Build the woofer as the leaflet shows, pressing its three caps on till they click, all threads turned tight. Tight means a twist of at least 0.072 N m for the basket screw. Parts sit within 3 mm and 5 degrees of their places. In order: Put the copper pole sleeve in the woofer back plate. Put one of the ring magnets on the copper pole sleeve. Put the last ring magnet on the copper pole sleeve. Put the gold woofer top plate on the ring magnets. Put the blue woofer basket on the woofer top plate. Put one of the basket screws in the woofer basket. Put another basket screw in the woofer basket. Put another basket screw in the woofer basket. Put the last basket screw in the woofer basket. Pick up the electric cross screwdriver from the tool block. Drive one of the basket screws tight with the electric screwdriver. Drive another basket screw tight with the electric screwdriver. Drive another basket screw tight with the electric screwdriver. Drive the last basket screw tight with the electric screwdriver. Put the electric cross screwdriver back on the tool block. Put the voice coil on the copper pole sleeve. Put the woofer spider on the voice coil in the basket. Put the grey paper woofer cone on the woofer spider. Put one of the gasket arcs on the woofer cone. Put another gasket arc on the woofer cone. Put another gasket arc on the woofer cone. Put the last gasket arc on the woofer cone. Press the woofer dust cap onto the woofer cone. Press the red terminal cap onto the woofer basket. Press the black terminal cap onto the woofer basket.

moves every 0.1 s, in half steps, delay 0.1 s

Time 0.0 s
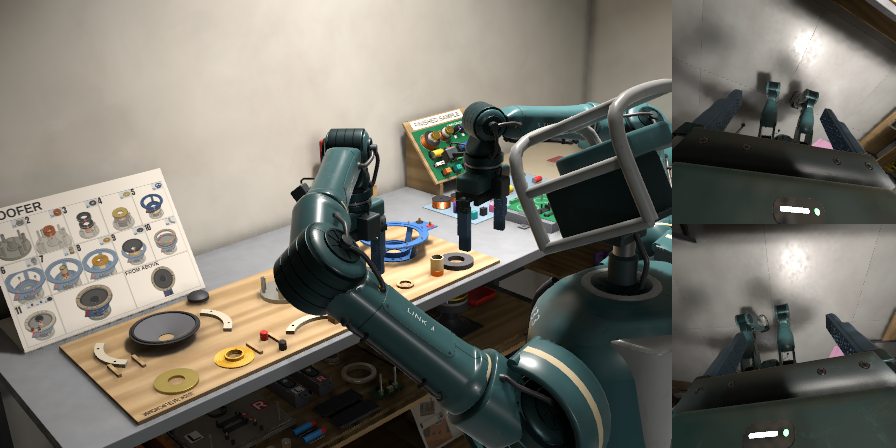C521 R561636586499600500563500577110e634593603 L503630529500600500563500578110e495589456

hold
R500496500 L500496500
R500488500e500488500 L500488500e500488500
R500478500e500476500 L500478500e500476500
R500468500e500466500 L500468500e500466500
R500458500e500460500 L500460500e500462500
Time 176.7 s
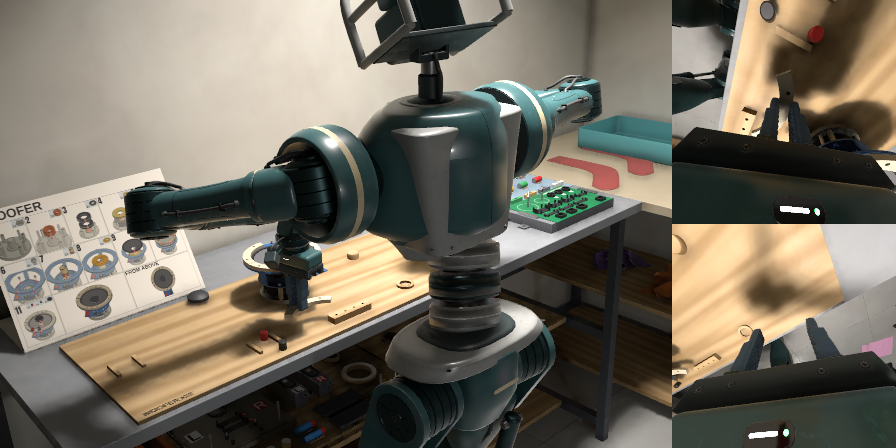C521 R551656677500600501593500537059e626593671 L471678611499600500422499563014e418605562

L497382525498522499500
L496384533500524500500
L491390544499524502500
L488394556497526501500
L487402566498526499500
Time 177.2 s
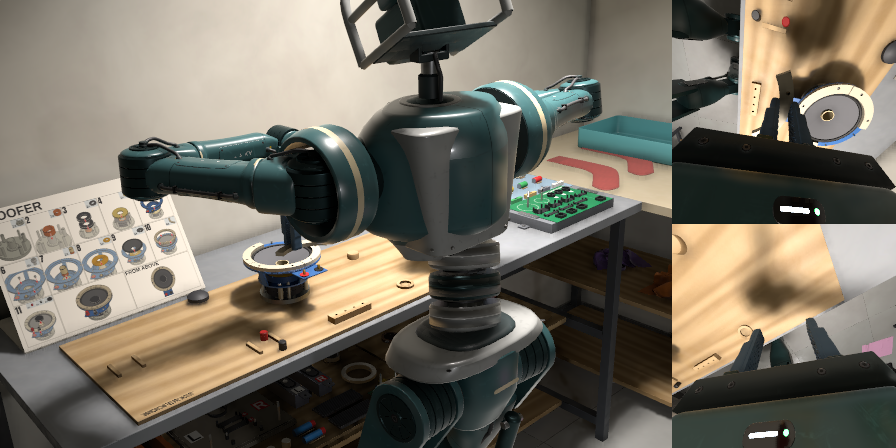C521 R551656677500600501593500537059e626593671 L470646619499600500436499577014e418588566

L482410577500526500500
L479428591502526501500
L476448602502524501500
L475484606500524500500
L475520606502526501500
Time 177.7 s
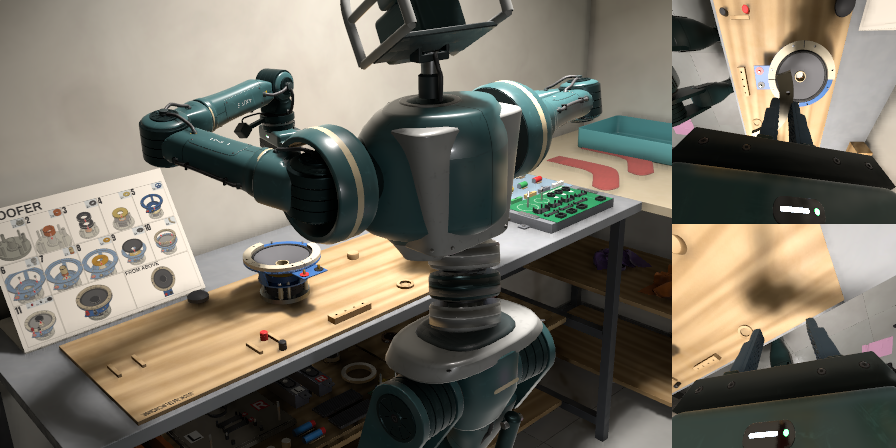C521 R551656677500600501593500537059e626593671 L465624642500600499456501590014e427579579

L475560594502526501500
L478588575502524501500
L485610554502522501500
L490616537503520503500
L494610521503516503500
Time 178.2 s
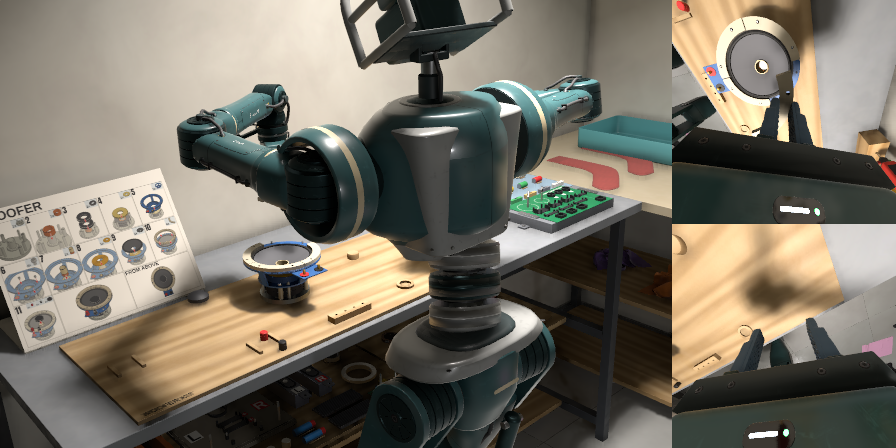C521 R551656677500600501593500537059e626593671 L459640665500600498478502598014e438587594

L496596511502510501500
L499570504
L500542500
L500520500
hold
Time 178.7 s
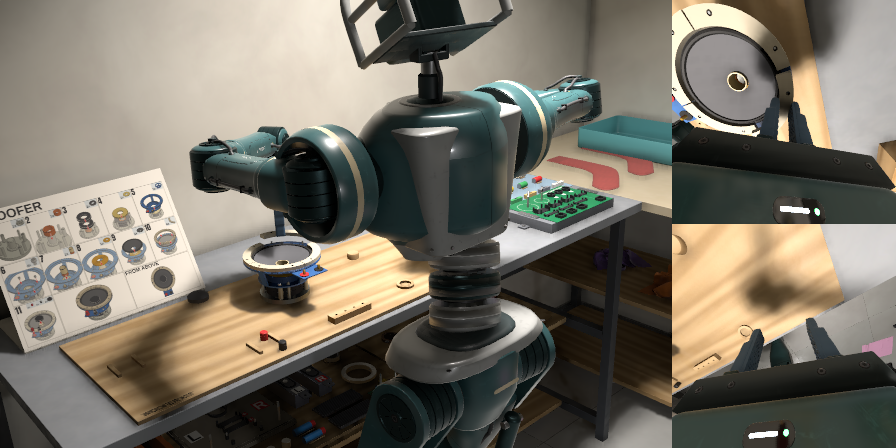C521 R551656677500600501593500537059e626593671 L458662668499600499487501599014e441598596

L498500499500502500500
hold
hold
L499508502
L499516502499498502500
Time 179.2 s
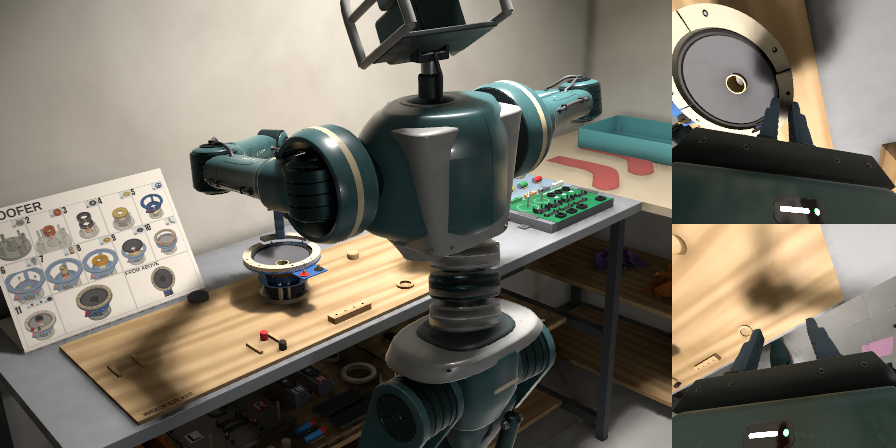C521 R551656677500600501593500537059e626593671 L458663668499600499487501599014e441599596

L499520502
L500516500
L500510500
hold
hold
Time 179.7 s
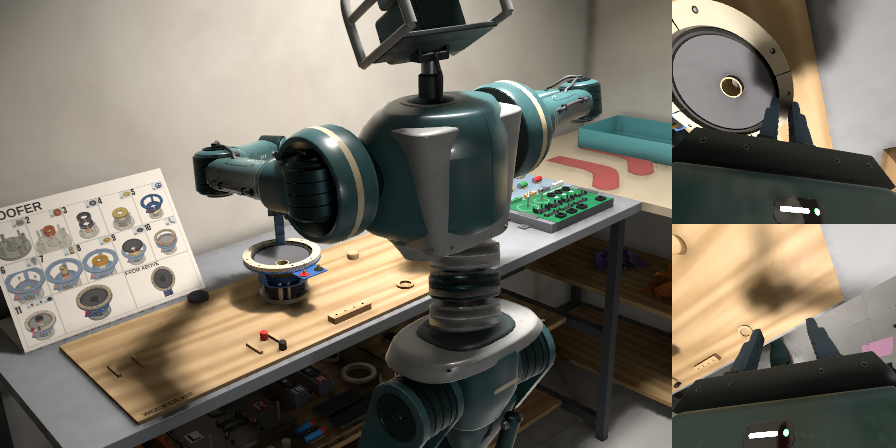C521 R551656677500600501593500537059e626593671 L458666668499600499487501599014e442601597

L500504500500500500510
hold
hold
hold
L500492500
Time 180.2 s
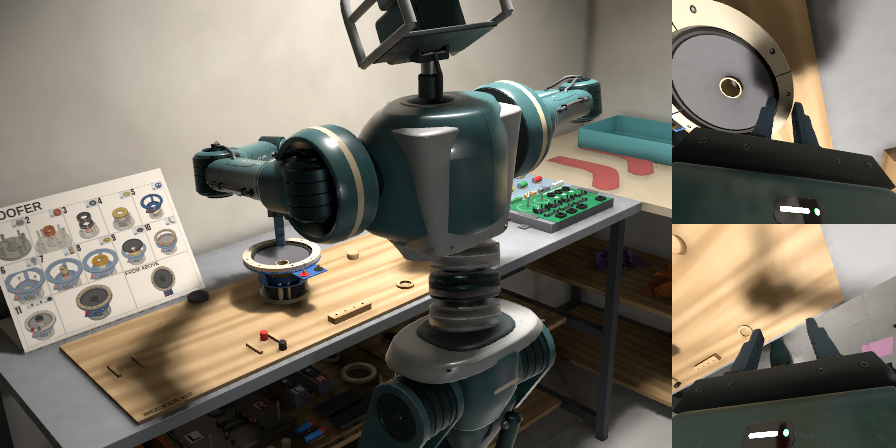C521 R551656677500600501593500537059e626593671 L458667668499600499487501599024e442601596

L500480500
L493466495500504500538
L479456487500508500500
L452462474502522501500
L422486458500544500500
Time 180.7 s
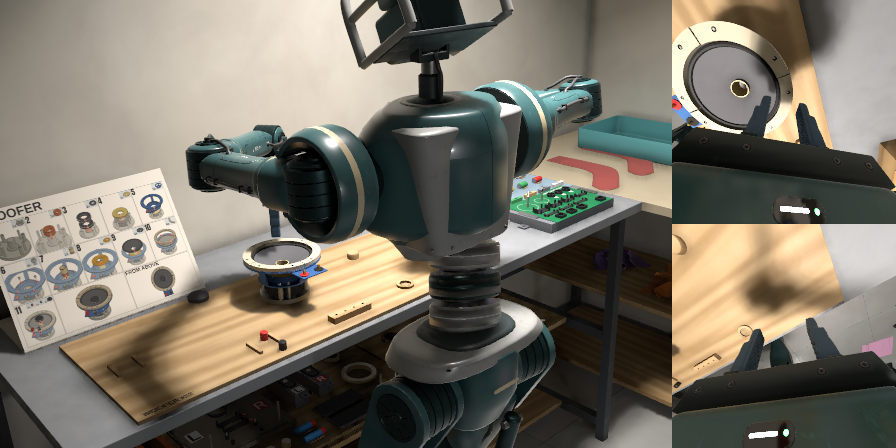C521 R551656677500600501593500537059e626593671 L455659666499600500492500600041e439597595

L400510447500560500500
L393528444500568500500
L397542446500570500500
L399550446500570500500
L408556450500564500500
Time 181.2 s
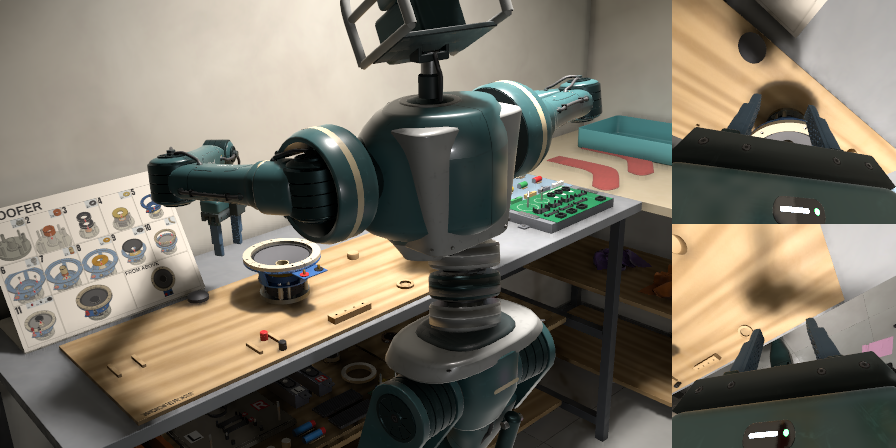C521 R551656677500600501593500537059e626593671 L428665652499600500549500587062e426598579

L420558457500552500500
L445554470500536500500
L468542483500518500500
L487524495499506502500
hold
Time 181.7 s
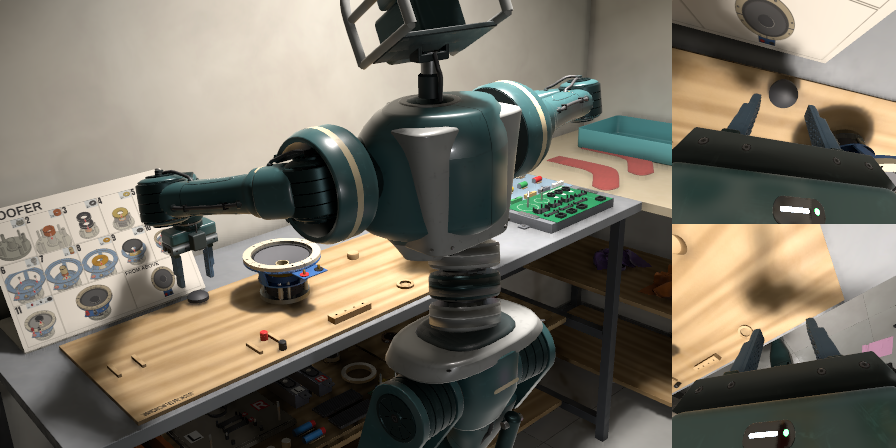C521 R551656677500600501593500537059e626593671 L412678643500600500576500565062e422605571

hold
hold
hold
L502508501
L503518499
L503530499
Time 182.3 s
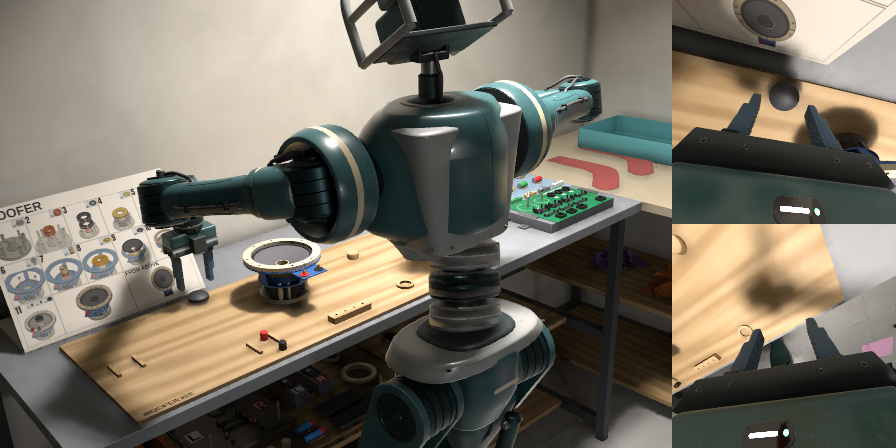C521 R551656677500600501593500537059e626593671 L412680643500600500576500565062e422605571

L502536501
L500530500
L500518500499500502500
L500510500
hold
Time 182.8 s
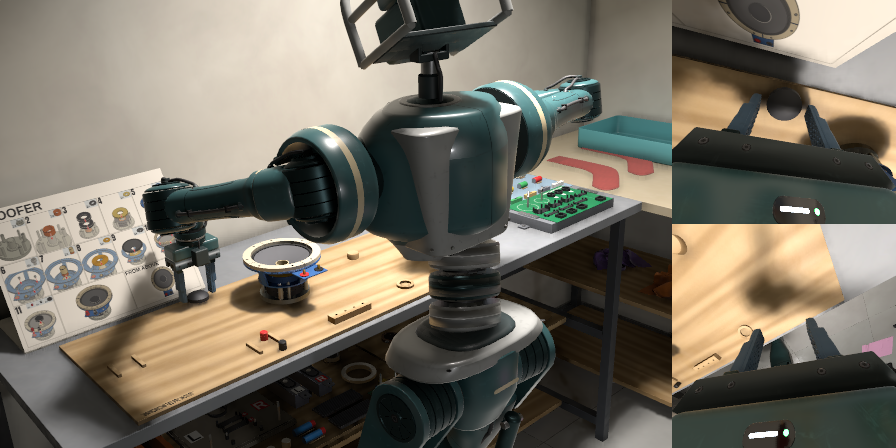C521 R551656677500600501593500537059e626593671 L413687643499600499576501565062e424609573

hold
L500500500500500500460
L500500500500500500460
L500500500500500500460
L500500500500500500460
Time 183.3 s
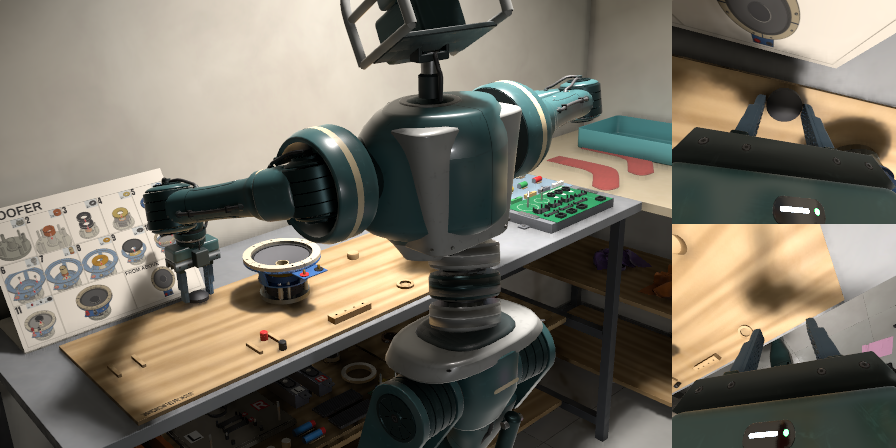C521 R551656677500600501593500537059e626593671 L412687643499600499576501565048e424609573

L500500500500500500490
L500500500500500500490
L500500500500500500490
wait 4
L500488500
L502470501
L508444501
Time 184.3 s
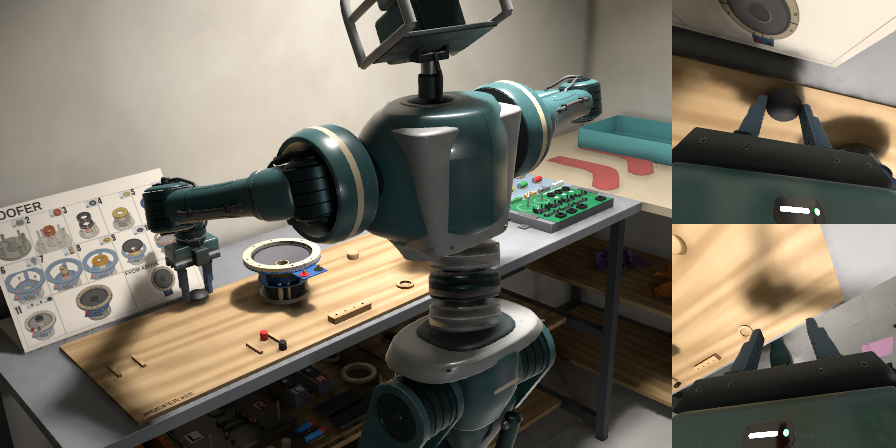C521 R551656677500600501593500537059e626593671 L413685643499600499576501565046e424609573

L519422501
L542410504
L566408507
L588420512e501456513
L603436513499502497500
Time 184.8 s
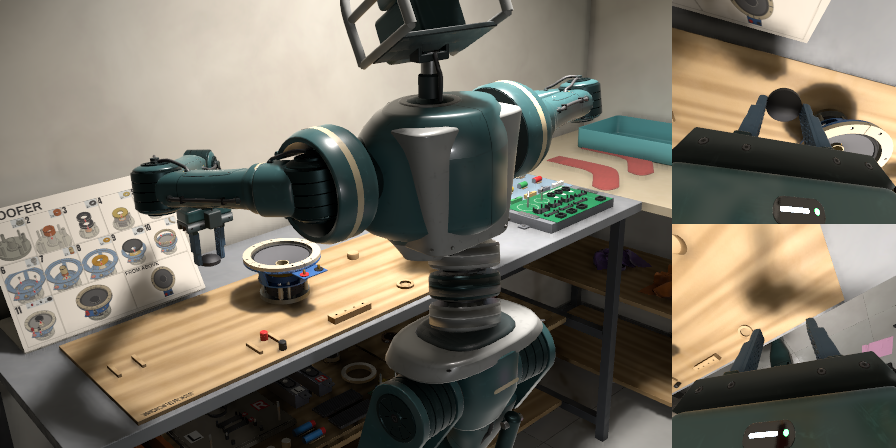C521 R551656677500600501593500537059e626593671 L421666644498600500576501565046e421599570

L609456513
L615472514
L611492514
L598510513500500500500
L565532509
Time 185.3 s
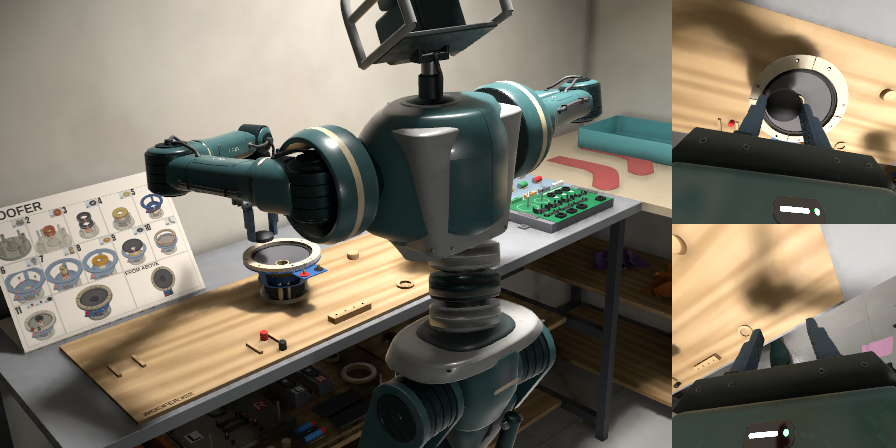C521 R551656677500600501593500537059e626593671 L454655648499600499576501565046e425593579

L533546503
L513544501
L504534500
L500516500
hold
